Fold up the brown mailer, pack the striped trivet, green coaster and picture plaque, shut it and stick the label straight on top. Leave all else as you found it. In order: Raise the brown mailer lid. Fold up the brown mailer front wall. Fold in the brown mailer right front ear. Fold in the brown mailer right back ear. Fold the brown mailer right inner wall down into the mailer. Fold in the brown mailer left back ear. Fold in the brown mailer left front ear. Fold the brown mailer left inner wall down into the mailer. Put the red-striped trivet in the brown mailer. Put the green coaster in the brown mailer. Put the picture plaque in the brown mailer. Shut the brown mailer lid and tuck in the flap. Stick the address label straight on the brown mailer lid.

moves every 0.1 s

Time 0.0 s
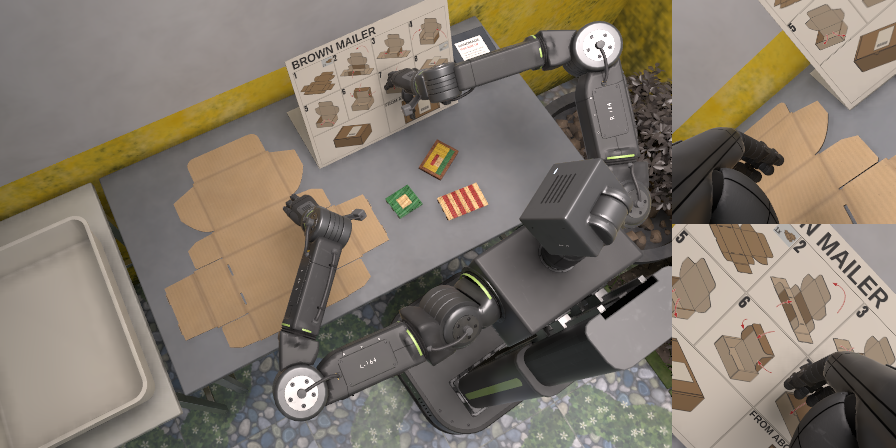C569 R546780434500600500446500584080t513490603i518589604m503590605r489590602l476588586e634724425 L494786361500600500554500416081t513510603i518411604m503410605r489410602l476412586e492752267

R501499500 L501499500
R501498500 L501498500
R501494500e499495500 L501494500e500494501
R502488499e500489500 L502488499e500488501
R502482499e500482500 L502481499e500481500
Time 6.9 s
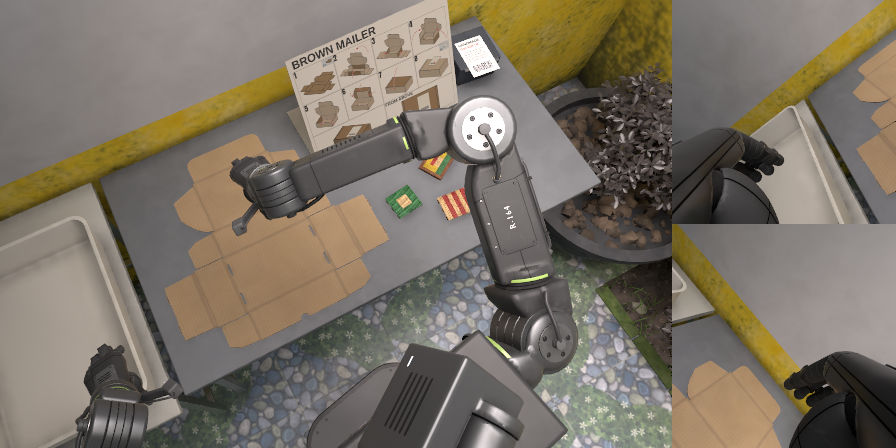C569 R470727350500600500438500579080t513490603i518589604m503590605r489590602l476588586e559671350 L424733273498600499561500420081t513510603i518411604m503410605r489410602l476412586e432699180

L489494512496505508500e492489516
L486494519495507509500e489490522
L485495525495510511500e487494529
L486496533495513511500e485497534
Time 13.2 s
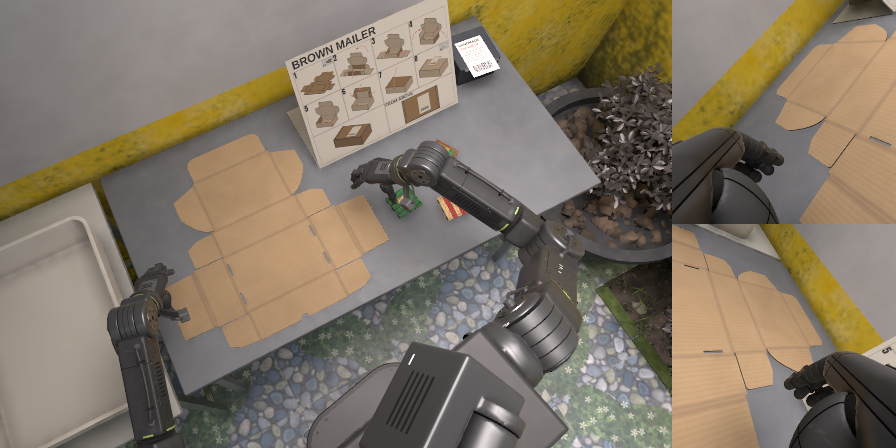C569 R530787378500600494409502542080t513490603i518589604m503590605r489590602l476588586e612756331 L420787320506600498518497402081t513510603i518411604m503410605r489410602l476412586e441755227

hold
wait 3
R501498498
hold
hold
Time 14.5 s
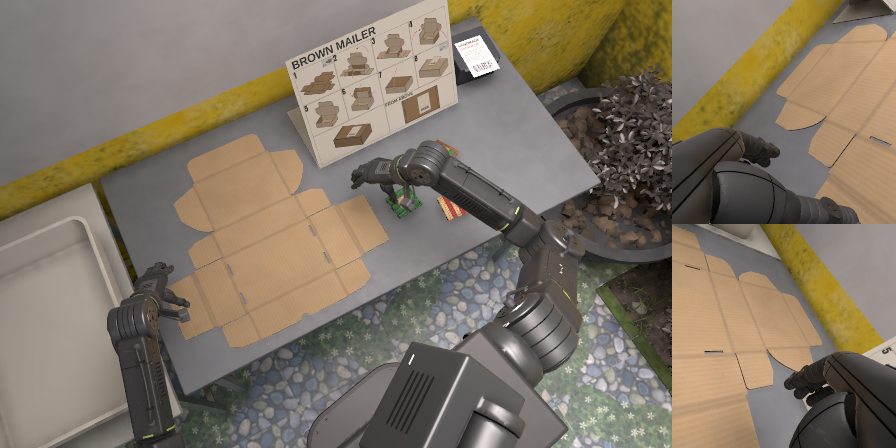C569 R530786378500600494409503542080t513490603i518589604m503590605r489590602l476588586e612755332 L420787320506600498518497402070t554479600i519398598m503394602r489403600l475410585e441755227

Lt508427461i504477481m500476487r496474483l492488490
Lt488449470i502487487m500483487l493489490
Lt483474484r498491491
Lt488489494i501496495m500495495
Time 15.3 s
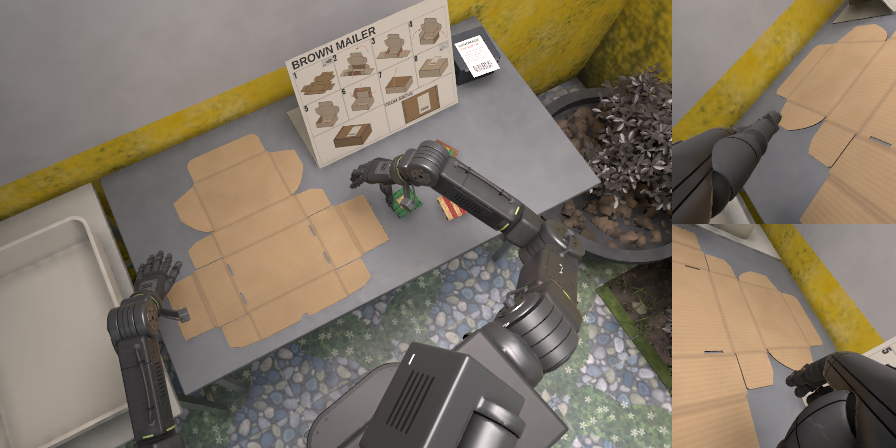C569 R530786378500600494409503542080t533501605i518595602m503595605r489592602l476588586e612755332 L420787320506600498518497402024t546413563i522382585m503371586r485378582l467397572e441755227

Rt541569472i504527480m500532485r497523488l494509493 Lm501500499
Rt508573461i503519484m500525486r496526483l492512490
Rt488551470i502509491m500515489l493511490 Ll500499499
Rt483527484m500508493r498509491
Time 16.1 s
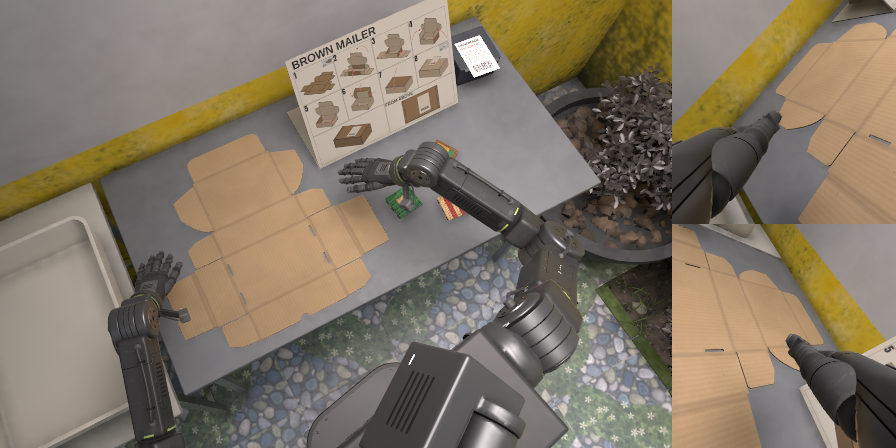C569 R530789378500600494409502542023t546587563i522617586m503629586r485622582l467603572e612756331 L420789320506600498518497402024t546413562i522382585m504371585r485378582l466396570e441755227

R500549499l499502498 L501549498m500500501
R501552499i500501498 L501552498
R501548499i500504495 L501548499500499501500
R501545499t501500500l500501499 L501544498
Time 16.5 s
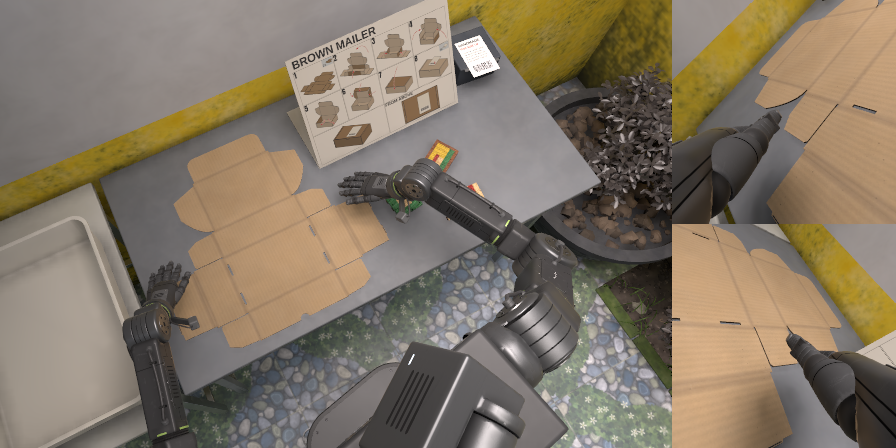C569 R530805378500600493410503543022t547587563i522616586m503629586r485622582l466604571e610761327 L420805320507600498519497402024t546413562i522382585m504371586r485378582l466396570e445760227

R501534499 L501533499
L500518499m500500499
R500505499
Rt499501500 Lm500500499
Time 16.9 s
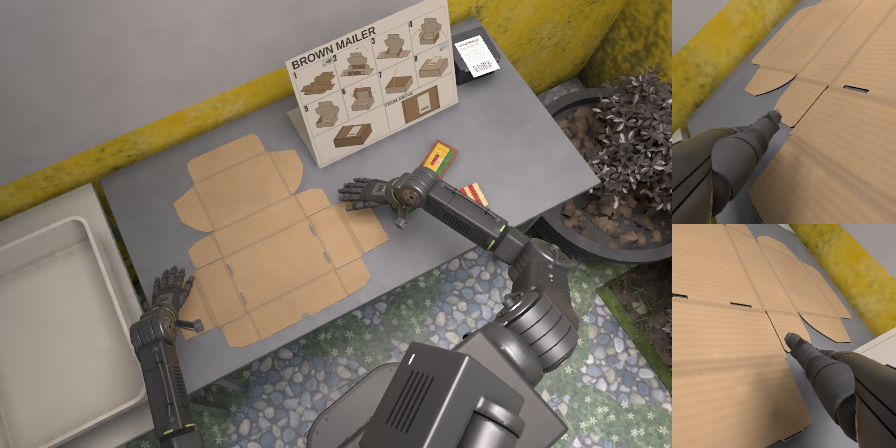C569 R530814378500600494410503543024t548587562i522618584m503629586r485622582l466604570e609763325 L420814320506600498519497402024t546413562i522382584m504371585r485378582l466396570e448762229

hold
hold
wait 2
L501498498
hold
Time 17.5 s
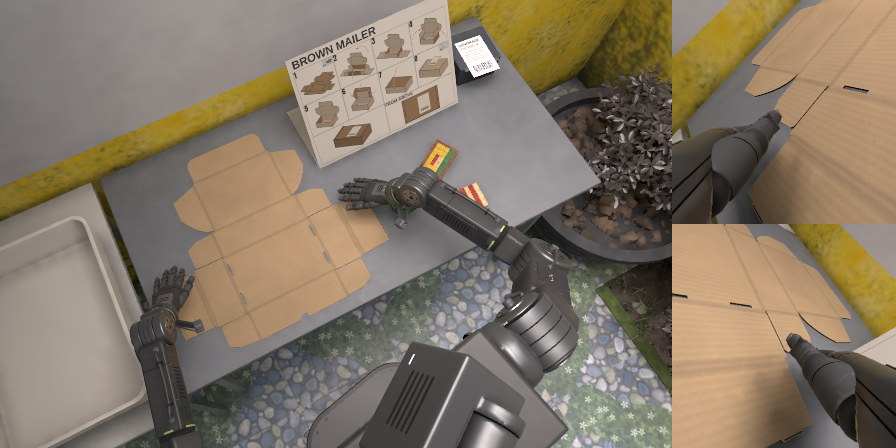C569 R530814378500600494410503543023t547587562i522618584m503629586r485622582l466604570e608763325 L420814319506600498519497402024t546413562i522382584m504371585r485378582l466396570e448762228

Li501498497
hold
hold
R500507499 L500507500
R500515500 L500515500501501500500
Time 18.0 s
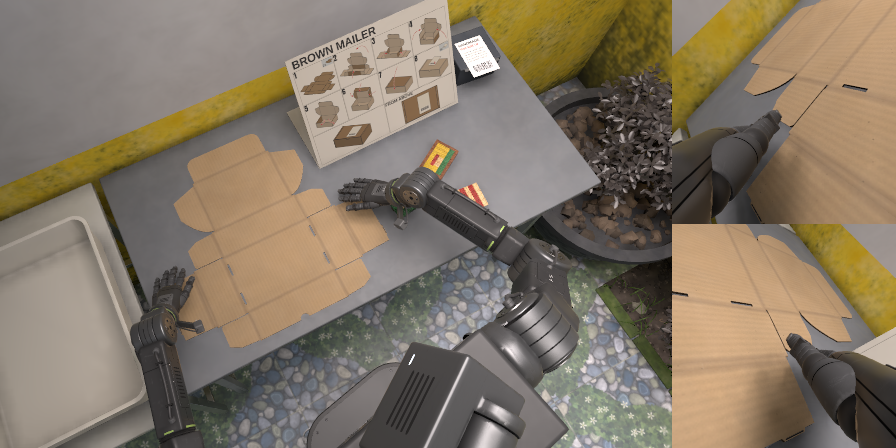C569 R530815378500600494410503543023t547587562i522618584m503629586r485622582l466604570e608763325 L420815319506600498519497402024t546413562i522382584m504371585r485378582l466396570e448762228

R500521500 L500520500
R500520499 L501520498
R505514493 L506514492
R511506486 L511507486
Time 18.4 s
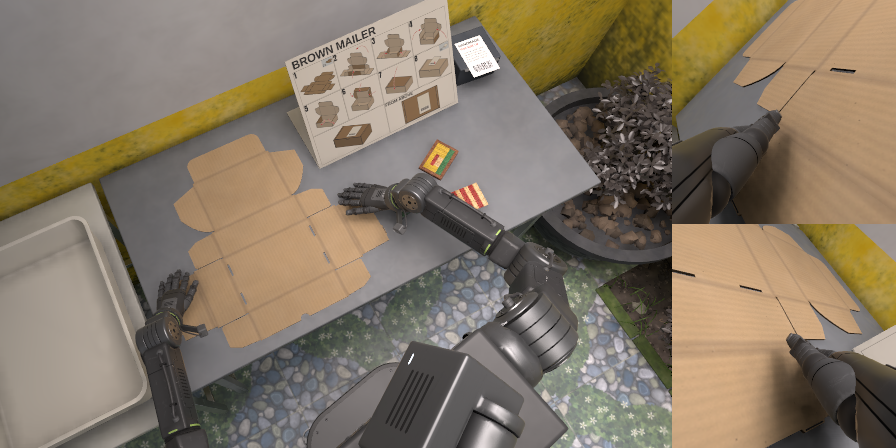C569 R530821377499600494410502543025t547587562i521620582m503631584r485622582l466604570e607765324 L421821318506600499519498402025t546413562i522381584m504370584r485378582l466396570e449763229

R516503480i501501498m501499501 L515502481i500498498m500499500
R518502478 L517501479i500498498m500501502
R518502478 L517500479i500498498
R517501479i501500498m501497503 L517500479i500498497m500501502
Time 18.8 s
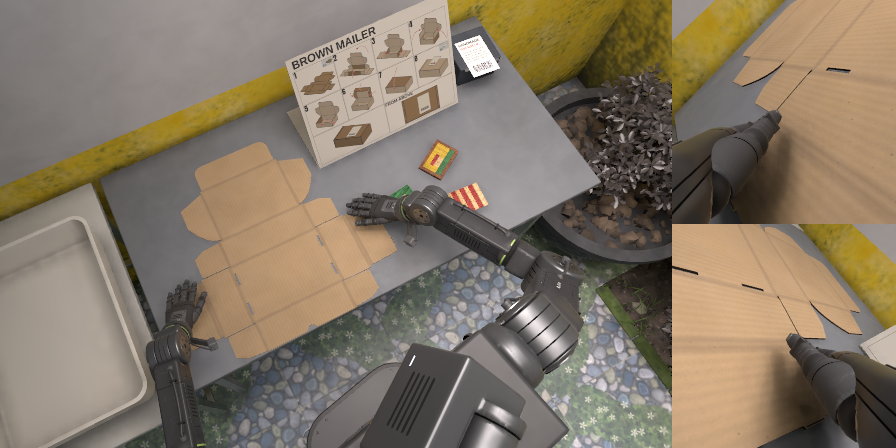C569 R536822370499600495410501543025t547587562i522620582m504631583r485622582l466604570e614764319 L426822311505600500519499402026t546413562i522379581m504369583r485378582l466396570e451765220

R517501479i501500498m501497504 L517500479m500502503
R518501479i501500498m500496504 L517500478499500499500m500503504
R518501478i501500498m500496504e517496486 L517501478i501500499m500504504r500499499
R517499480i501500498m500496504 L516499479i501498498m500505505r500501500
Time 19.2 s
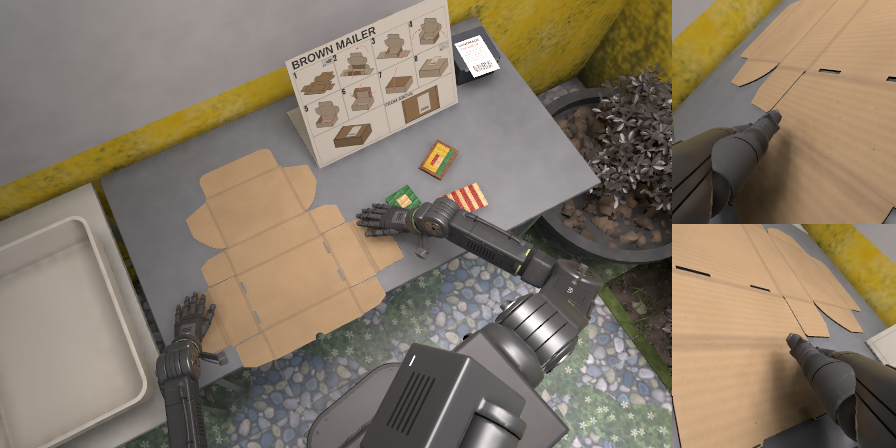C569 R542822363499600495410501543025t547587562i523620582m504630584r485622582l466604570e621762314 L432821304506600500519499402026t546413562i522380582m503370584r485377581l466396570e452766212

R511490487499499499500i501500497 L512489485i501500499m500504504r500501500
R503480498500497501500 L508478491499502500500i500500499m500503503r500501501
R491483514502493505500i500500498 L512476490500507501500
R482493528503488509500i499501500m500501499 L521481485500514502500i500500499m500498498
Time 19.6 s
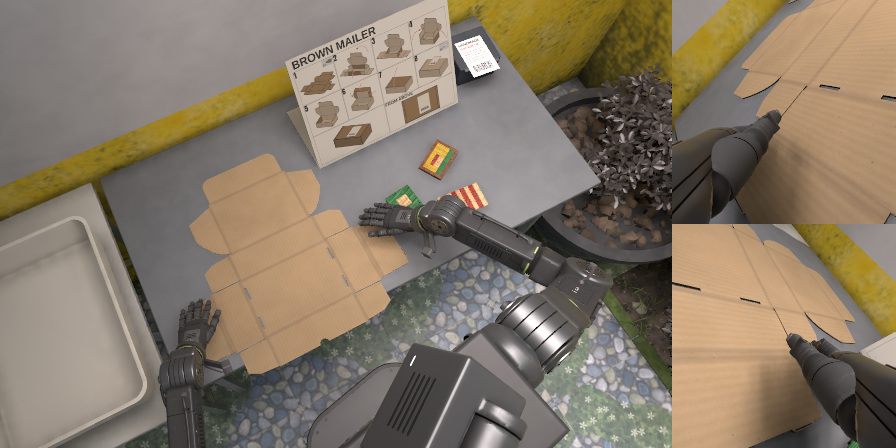C569 R542817363497600495408499540023t547587562i523620580m504627587r485622582l466604570e625759315 L435816301505600499516499401023t546413562i522381584m503373588r485378582l466396570e452765206

R478502536504486511500m500502498 L528489479501518503500i500500499
R477505540505485513500i499500502 L530494478501520503500i500500499
R477506541506485513500 L531497477501521503500i500497496
R476507541506485514500i500499501 L532497477501521503500
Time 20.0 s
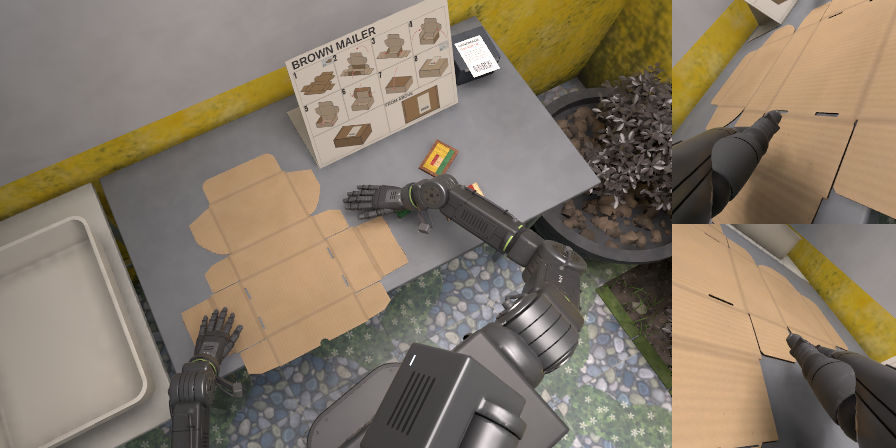C569 R533819379481598499404482519025t547587562i522621581m504628586r485622582l466604570e614761324 L447813292500600500489500401023t546413562i522383586m503371586r485379582l466396570e450761197

R476507541506485514500i500500499 L532497476501521504500
R477506538506486513500i500500499 L533498476501520504500
R483503525505490509500 L535499476501520503500
Ri500500501 L539499476501521503500
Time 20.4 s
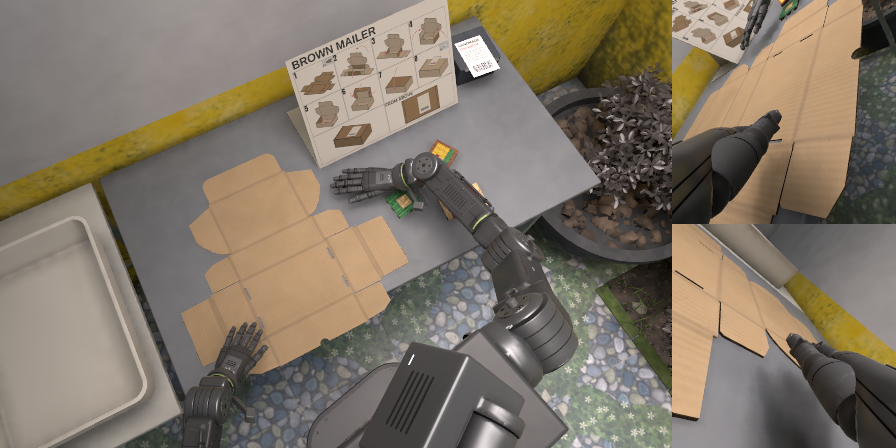C569 R525821391467595500405468503024t547587562i522621581m504629586r485622582l466604570e596763331 L458812284495600502465500406024t546413562i522382585m503371586r485379582l466396570e448756190

L546500476501520503500
L552501477501517503500
L556504482501511502500
L554505488
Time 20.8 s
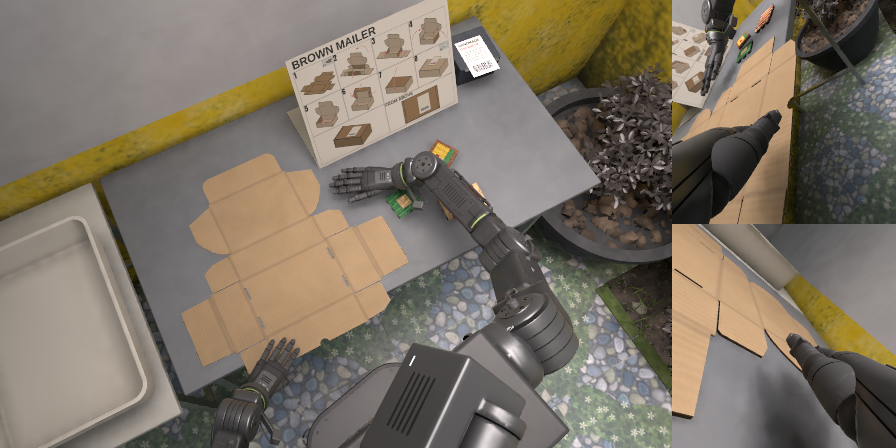C569 R525821391467595501406467502024t547587562i522621582m504629586r485622582l466604570e594763332 L476813277492600505448500414024t546413562i522382585m503371586r485379582l466396570e451755185

R500500500 L538504494
hold
L505500499
hold
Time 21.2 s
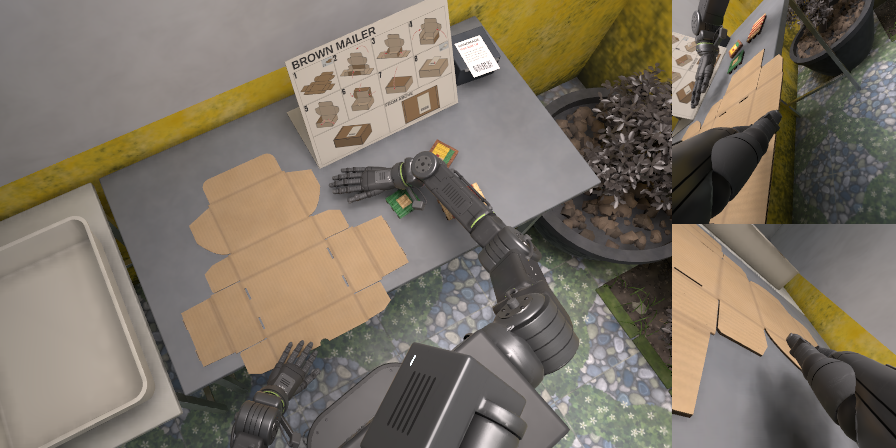C569 R525821391468595501405468503024t547587562i522621582m504629586r485622582l466604570e594763332 L483814276492600505448500415024t546413562i522382584m503371586r485379582l466396570e455758184

hold
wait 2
L501501499
hold
hold
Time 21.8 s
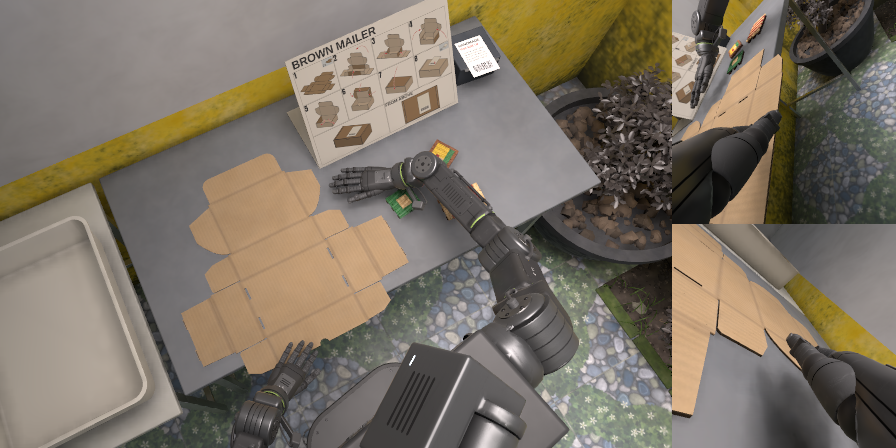C569 R525821391468595501405468503024t547587562i522621582m504629586r485622582l466604570e594763332 L483814276492600505448500415024t546413562i522382584m503371586r485379582l466396570e455759184

hold
L500510502
L501520505
L501524505
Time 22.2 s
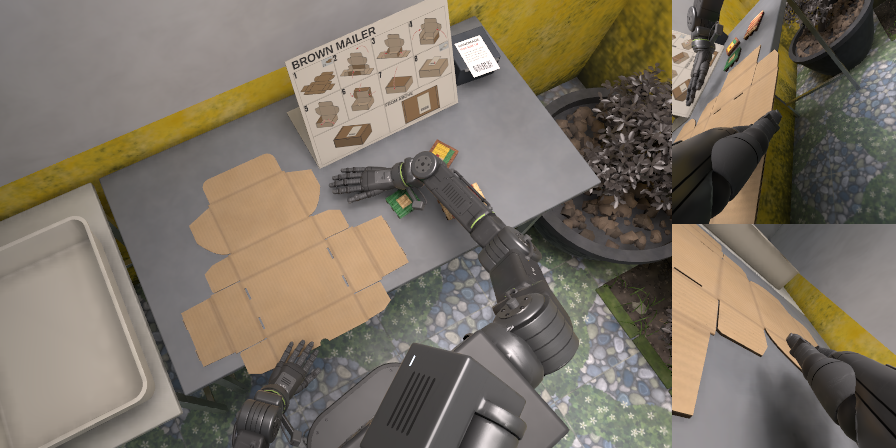C569 R525821391468595501405468503024t547587562i522621582m504629586r485622582l466604570e594763332 L484818277492600505448500415024t546413562i522381584m503371586r485379582l466396570e456760185

L500521503
L500517501
L500514500
L500510499i500500499
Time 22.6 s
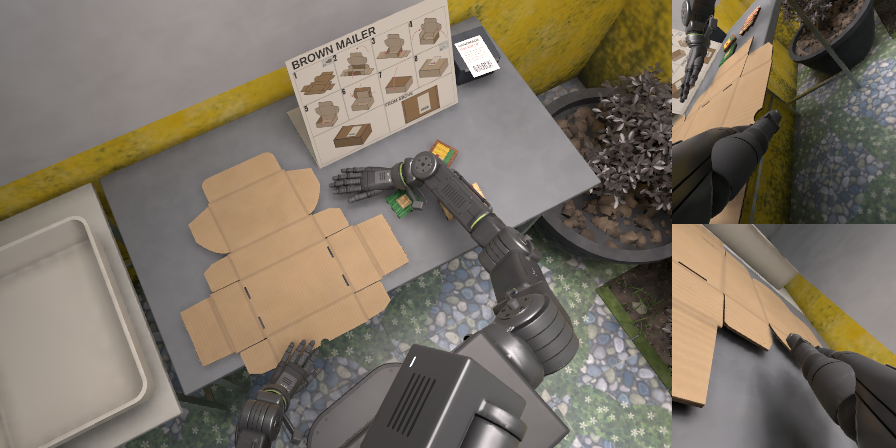C569 R525821391468595501405468503024t547587562i522621582m504629586r485622582l466604570e594763332 L484824278493600506448502415026t546413562i522381584m503368582r485377581l466396570e458762186

hold
Lm500504505
Li501497496
Lm500505506r500502502
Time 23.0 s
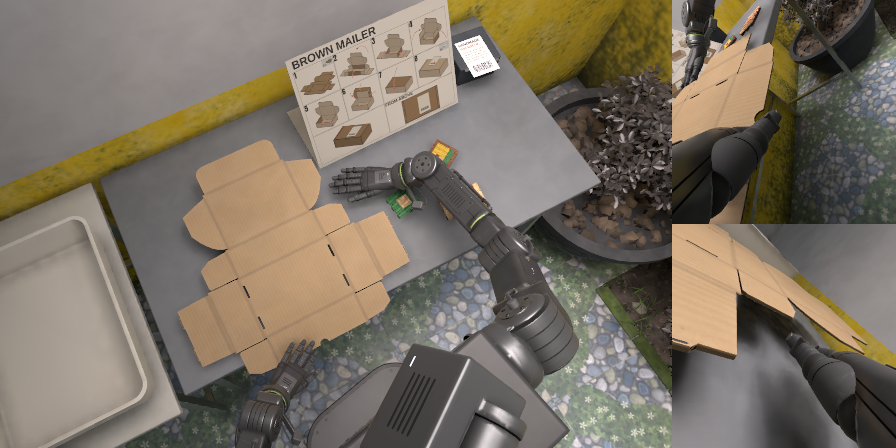C569 R525821391468595501405468503024t547587562i522621582m504629586r485622582l466604570e594763332 L484825278493600507448502415025t546413562i522383586m503369583r485377580l466396570e458762186

hold
Li500497496m500506507r500502502
Lr500502503
Lm501507507
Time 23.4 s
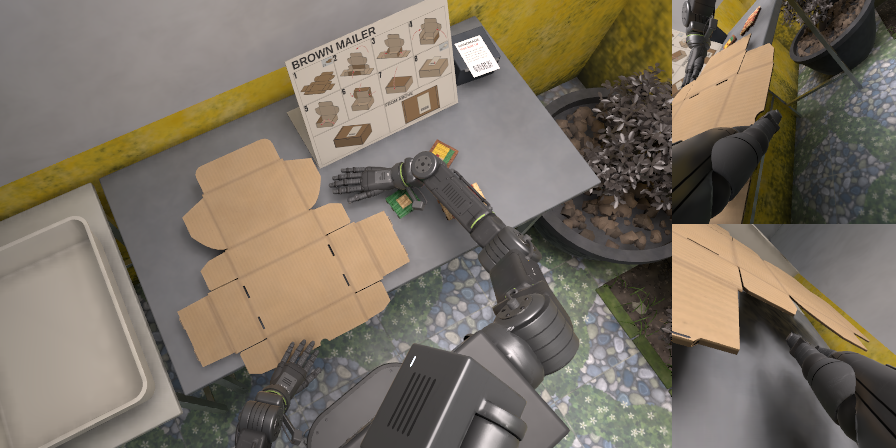C569 R525821391468595501405468503024t547587562i522621582m504629586r485622582l466604570e594763332 L484824278493599507448502415025t546413562i522382585m503370584r485378581l466396570e458762186

Lm501507507
Lm501507507r500501501
Lr500501501
R491499498500498500500 Lm500507507
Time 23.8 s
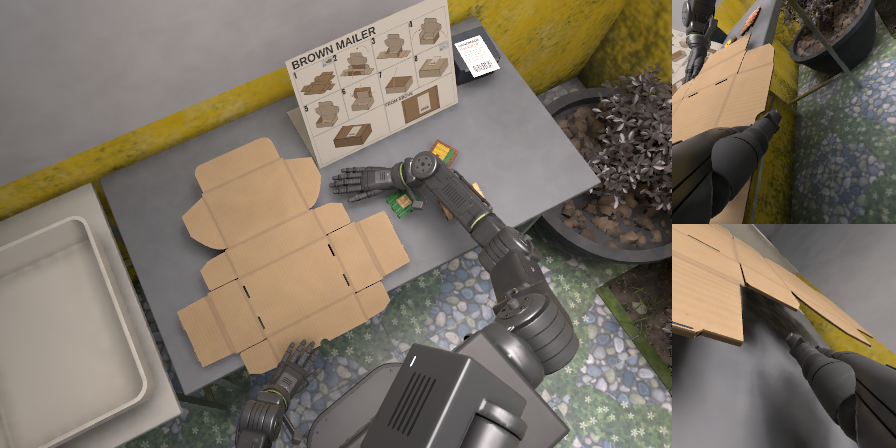C569 R525821391468595501405468502024t547587562i522621582m504629586r485622582l466604570e594763332 L484824278493599507448502415024t546413562i522382584m504371584r485378581l466396570e458762186

R472499494500494500500 Lr500502502
R454498490500491500500 Lm500507508
R444498487500489500500
R441497487500488500500
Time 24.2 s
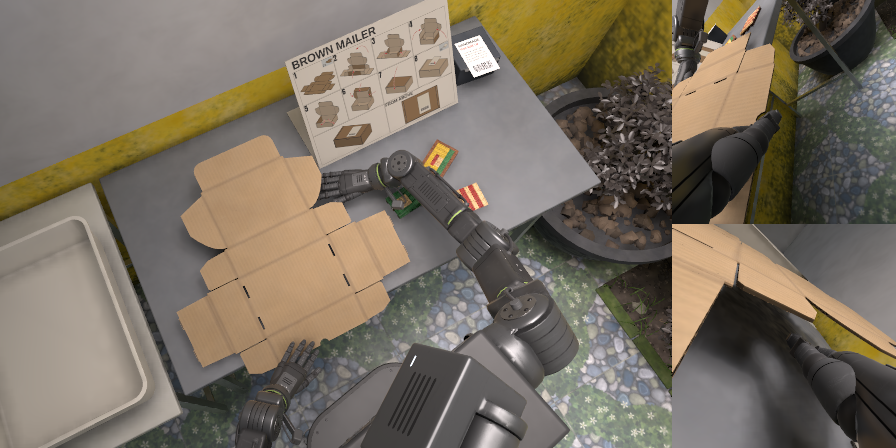C569 R512821388468595498406467494024t547587562i522621582m504629586r485622582l466604570e583762334 L484824278493599507448502415024t546413562i522382584m504371585r485378582l466396570e458762186

R441497487500488500500
R451497489500490500500 L500497499
R470497493 L500486498
R488498497 L498475499498500500500
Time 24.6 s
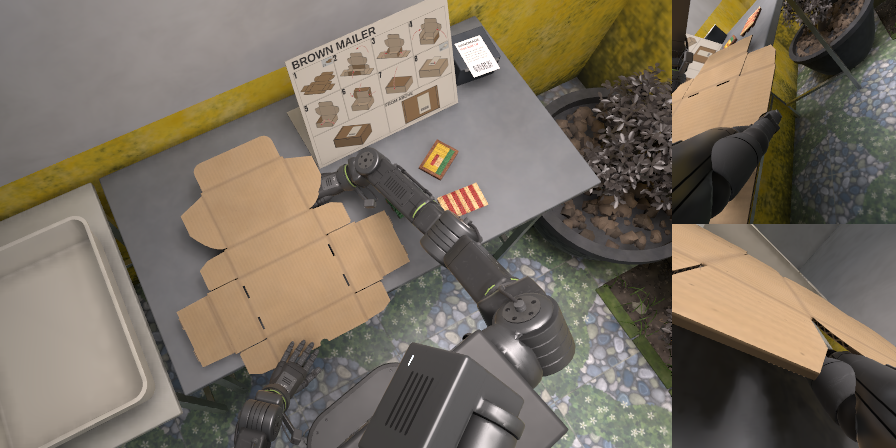C569 R494820385468594493407467482024t547587562i522621582m504629586r485622582l466604570e565756338 L484823278493600506448502415023t546413562i522382584m504373588r485379583l466396570e458762186

L495467503499501499500r500500499
L488468513501504497500m500497497r500499499
L476477528503510493500m500494494e475493525
L465486541505514489500e473495538
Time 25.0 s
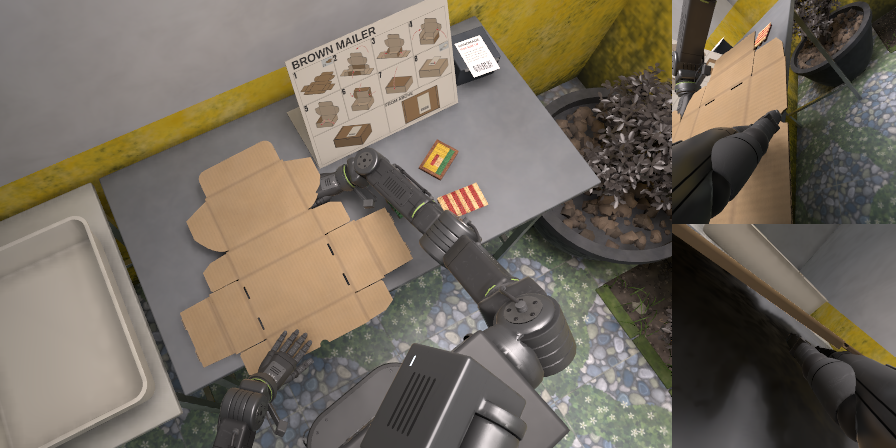C569 R493820385468594493407467482024t547587562i522621582m504629586r485622582l466604570e564756338 L480813282497600507443504418023t546413562i522381584m504374589r485379582l466396570e451758190

L459491549507516487500e477499547
L459495551507514488500i500500499m500499499
L464502551506511491500
L472512545504506495500
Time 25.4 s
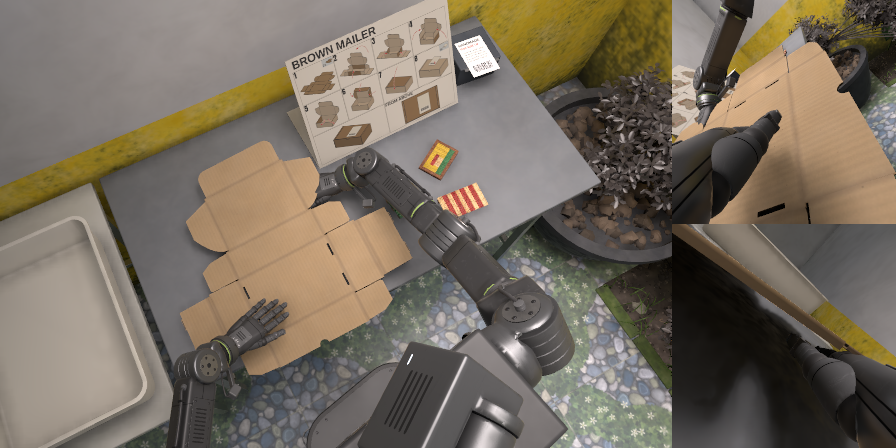C569 R493821385468595493407467482024t547587562i522621582m504629586r485622582l466604570e564756338 L464812303514598514430520431023t546413562i522383586m504371586r485379582l466396570e445760207

L483522531i501497496m500499499
L492528517501501500500m500499498
L498531506
L500531501i500497496
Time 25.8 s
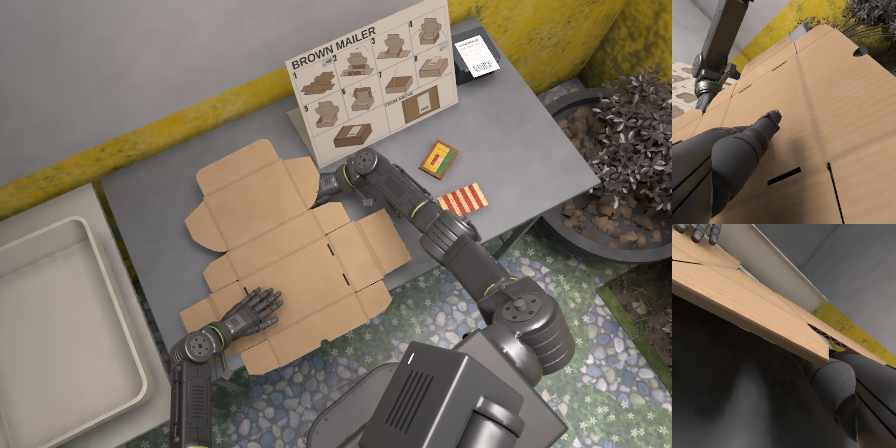C569 R493821385468595493407467482024t547587562i522621582m504629586r485622582l466604570e564756338 L461822310516598515430522433024t546413562i522382584m504370585r485378582l466396570e449763219

L501531498m499500500
L501527498
L501520498
Li501503503m500503503
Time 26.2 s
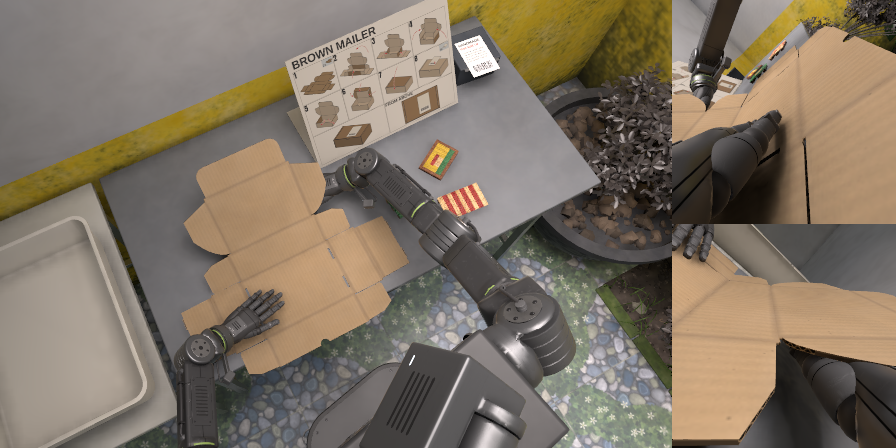C569 R493821385468594493407467482024t547587562i522621582m504629586r485622582l466604570e564756338 L461828310518597517430525433028t546413562i522377579m504367581r485376579l466396570e452766221

Lm500503503
Lm500504504r500504504
Li500504504m500504504r500504505
R502493497501499499500 Li500505504m499505504r500504505
